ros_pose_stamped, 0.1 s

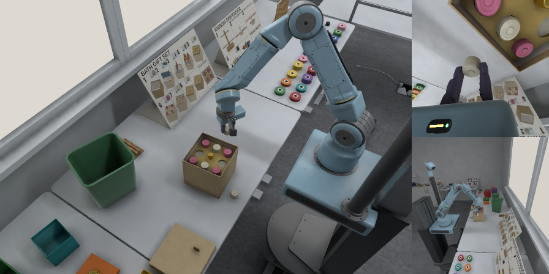R 473 150 179, 0 -1 -100, 51 86 0, 30. Base. Camera 101 884 1093, 34 -55 -76, -85 -53 1
pose: {position: {x: 0.4726, y: 0.1504, z: 0.1794}, orientation: {x: 0.265, y: 0.964, z: -0.002, w: 0.001}}
gripper: {position: 0.0302}
base: {forward: 0.0000, left: 0.0000, turn_left: 0.000}

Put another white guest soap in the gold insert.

pose: {position: {x: 0.4886, y: 0.1960, z: 0.2014}, orientation: {x: 0.248, y: 0.969, z: 0.001, w: 0.004}}
gripper: {position: 0.0000}
